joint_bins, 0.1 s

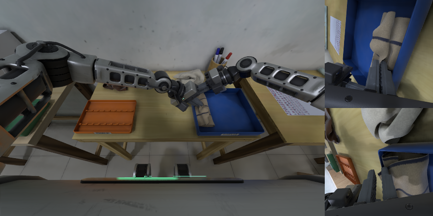R joints 62 55 -77 88 123 -57 14, 464 -156 58, 1 76 -65, 0 -65 -76, 12. L joints 81 13 -108 93 -83 19 -110, 391 -162 59, 0 -79 -61, 0 61 -79, 2. Torso joints 335. Base. Head 0 56. Camera 111 0 445, 56 0 -83, 0 -100 0

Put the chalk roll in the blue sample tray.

132 127 123 127 129 129 128 27 128 128 128 128 128 128 128 0 128 128 128 128 128 128
